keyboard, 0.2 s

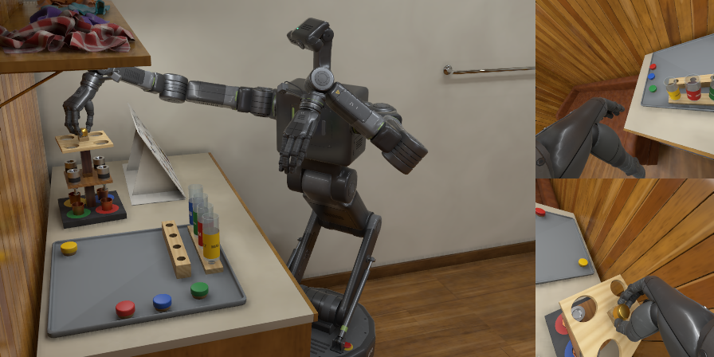R -588 554 1742, 0 100 1, -57 1 -82, 22, tips 14 27 124, 24 64 126, 6 65 125, -10 40 62, -21 39 56. L 77 530 1421, 0 100 0, 50 -1 86, 96, tips 15 12 123, 21 -106 124, 4 -106 125, -13 -107 122, -28 -104 102. Base. Camera 1665, 1 38 93, 100 -1 0

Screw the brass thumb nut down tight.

R> e20 x15 thumb 1 2 0 index -1 -2 -1 ring 0 0 -1
